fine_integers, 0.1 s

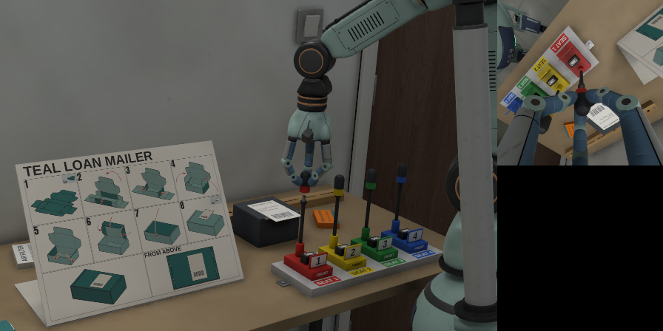R 297 57 213, 0 0 -100, 99 -13 0, 15, tips 0 -13 145, 15 8 145, -15 9 145. Base. Camera -335 1405 702, 47 -83 -30, -86 -51 5
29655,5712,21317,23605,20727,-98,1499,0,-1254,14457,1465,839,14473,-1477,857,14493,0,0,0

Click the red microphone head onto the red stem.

29662,5720,21117,23613,20734,38,43,0,632,13310,-1128,-651,12587,1209,-569,12691,4,-13,-1
